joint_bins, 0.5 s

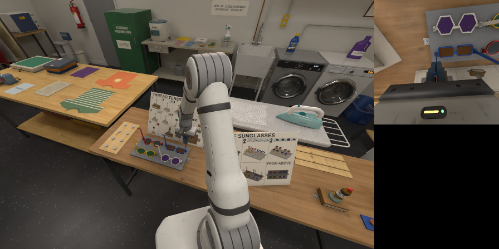R joints -2 35 113 1 32 33, 544 16 959, -1 0 -100, 53 85 0, 3. Torso joints 601. Base. Head -13 44. Camera 4 132 1636, 70 -16 -69, -22 -97 0

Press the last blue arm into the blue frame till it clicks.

128 135 128 128 121 128 0 128 128 128 128 128 128
